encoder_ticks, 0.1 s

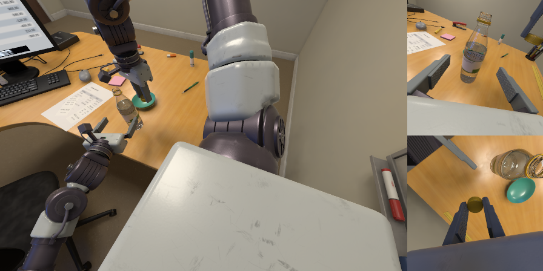R joints -30 136 20 116 -55 26 -113, 431 -372 195, 0 0 -100, 97 -23 0, 30. L joints 49 5 -73 92 -12 -22 -129, 509 -285 129, 37 -90 -21, -92 -38 0, 104. Torso joints 621. Camera 82 -67 580, 21 -51 -83, -93 -38 0
1704,3594,2270,3364,1420,2344,766,30,2603,2100,1214,3098,1916,1794,581,104,621

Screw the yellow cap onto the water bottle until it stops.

1639,3637,2367,3215,1348,2420,667,0,2602,2100,1213,3095,1917,1796,579,104,622
